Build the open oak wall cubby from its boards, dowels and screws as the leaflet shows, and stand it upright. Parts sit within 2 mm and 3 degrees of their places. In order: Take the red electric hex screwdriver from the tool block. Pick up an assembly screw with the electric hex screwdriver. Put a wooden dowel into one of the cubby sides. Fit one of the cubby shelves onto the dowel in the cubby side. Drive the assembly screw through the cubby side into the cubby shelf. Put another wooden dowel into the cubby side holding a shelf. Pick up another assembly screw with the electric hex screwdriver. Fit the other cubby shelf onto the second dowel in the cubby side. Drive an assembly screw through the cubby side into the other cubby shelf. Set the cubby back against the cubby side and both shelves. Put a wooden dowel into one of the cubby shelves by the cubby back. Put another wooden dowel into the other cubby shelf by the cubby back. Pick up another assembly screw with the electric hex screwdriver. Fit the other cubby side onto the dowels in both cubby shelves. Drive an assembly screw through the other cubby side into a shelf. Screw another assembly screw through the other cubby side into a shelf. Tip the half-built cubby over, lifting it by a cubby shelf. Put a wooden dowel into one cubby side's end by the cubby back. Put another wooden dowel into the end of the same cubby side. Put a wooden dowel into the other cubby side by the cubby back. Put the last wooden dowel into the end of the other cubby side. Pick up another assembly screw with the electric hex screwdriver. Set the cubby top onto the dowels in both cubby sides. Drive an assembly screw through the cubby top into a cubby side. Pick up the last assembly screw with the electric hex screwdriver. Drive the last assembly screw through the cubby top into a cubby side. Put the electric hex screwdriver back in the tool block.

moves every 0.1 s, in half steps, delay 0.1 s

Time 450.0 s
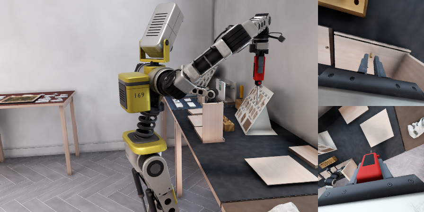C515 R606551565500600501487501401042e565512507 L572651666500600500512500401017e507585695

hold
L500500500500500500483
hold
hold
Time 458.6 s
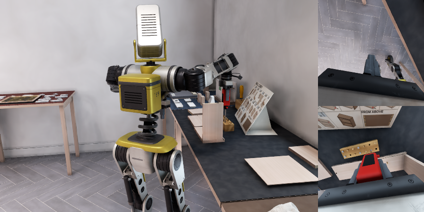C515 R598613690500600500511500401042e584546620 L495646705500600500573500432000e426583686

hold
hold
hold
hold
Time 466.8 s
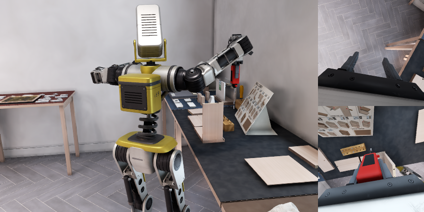C515 R605573666500600500511500401042e594524595 L448609743487594532593500538070e399567681

L498500499
hold
B501500497
L500500500 B503500487
B505500474
R504498498 L504500501 B508500461
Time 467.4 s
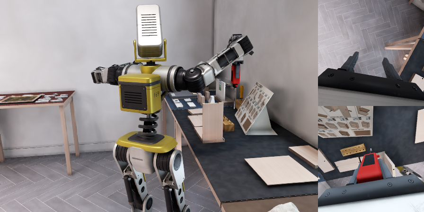C515 R606573665500600500510500400042e594524594 L450609744488594533593500536070e400567682

B511499450
B513499440
R501500498 L503500500 B514499433
B514499429
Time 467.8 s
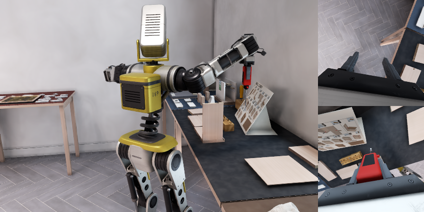C515 R620573648500600500495500400042e598524580 L478609750493594534598500522070e419567697

B515499427
B515499428
B514499431
B513499437
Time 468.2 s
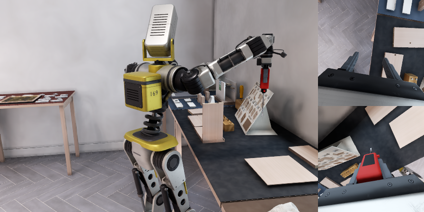C515 R636573621500600500473500404042e598524559 L520609752500594535600500500070e451567713

B511500446
B509500456
R497496503 L496500502 B507500468
B504500481
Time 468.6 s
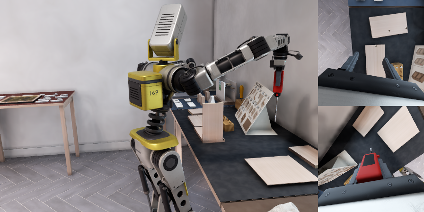C515 R643573598499600500456500410042e596524544 L551609747506594534598500483070e476567720

B499500491
R497496503 L496500502 B490500486
R497496500 L497498500 B479500470
R497496495 B469501454
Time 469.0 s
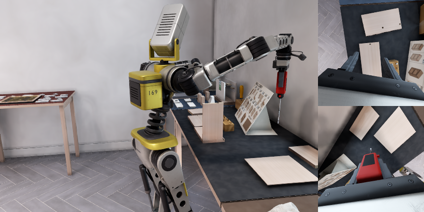C515 R643574591499600500452499412042e593524539 L558609744508594534597500478070e482567721

B464502446
R497496497 L500498497 B465502448
R499496502 B473501460
L500502503 B485500477
